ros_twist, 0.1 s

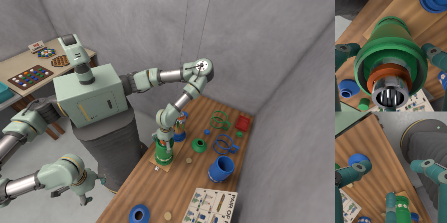R 400 -150 296, 0 0 -100, -88 48 0, 68, tips 0 -42 147, 36 21 147, -36 21 147. L 330 250 221, 0 0 -100, -29 96 0, 103, tips 0 59 147, 51 -30 147, -52 -30 147. Base. Camera 684 22 1025, -53 35 -78, 51 86 4

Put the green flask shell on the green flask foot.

right_twist: {linear: {x: 0.000, y: 0.000, z: 0.000}, angular: {x: 0.00, y: 0.00, z: 0.00}}
right_gripper: {position: 0.068}
right_thumb: {thumb_x: 0.000, thumb_y: 0.000, thumb_z: 0.000}
right_index: {index_x: 0.000, index_y: 0.000, index_z: 0.000}
right_middle: {middle_x: 0.000, middle_y: 0.000, middle_z: 0.000}
left_twist: {linear: {x: -0.001, y: 0.002, z: 0.013}, angular: {x: 0.00, y: 0.00, z: 0.00}}
left_gripper: {position: 0.109}
left_thumb: {thumb_x: 0.000, thumb_y: 0.034, thumb_z: 0.000}
left_index: {index_x: 0.028, index_y: -0.014, index_z: 0.000}
left_middle: {middle_x: -0.028, middle_y: -0.015, middle_z: 0.000}
cmd_vel: {linear: {x: 0.000, y: 0.000}, angular: {z: 0.00}}
